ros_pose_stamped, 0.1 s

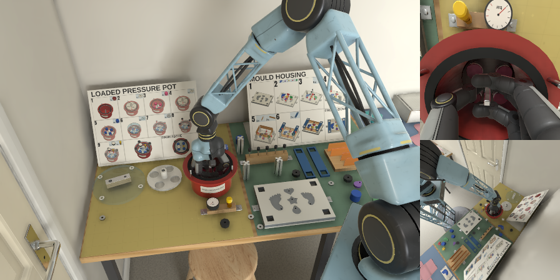R 665 -226 50, 0 0 -100, 77 64 0, 23, tips 0 -27 176, 30 -20 143, 0 19 178, -30 -20 143. Camera 137 536 974, 43 -64 -64, -85 -53 -4
pose: {position: {x: 0.6653, y: -0.2264, z: 0.0502}, orientation: {x: -0.423, y: -0.906, z: 0.000, w: 0.001}}
gripper: {position: 0.0226}
thumb: {thumb_x: 0.0000, thumb_y: -0.0271, thumb_z: 0.1758}
index: {index_x: 0.0303, index_y: -0.0204, index_z: 0.1430}
middle: {middle_x: 0.0000, middle_y: 0.0188, middle_z: 0.1780}
ring: {ring_x: -0.0303, ring_y: -0.0201, ring_z: 0.1433}

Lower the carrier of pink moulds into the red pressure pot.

pose: {position: {x: 0.6626, y: -0.2286, z: 0.0511}, orientation: {x: -0.424, y: -0.906, z: 0.001, w: 0.001}}
gripper: {position: 0.0518}
thumb: {thumb_x: 0.0000, thumb_y: -0.0414, thumb_z: 0.1758}
index: {index_x: 0.0303, index_y: -0.0203, index_z: 0.1435}
middle: {middle_x: 0.0000, middle_y: 0.0337, middle_z: 0.1815}
ring: {ring_x: -0.0303, ring_y: -0.0200, ring_z: 0.1425}
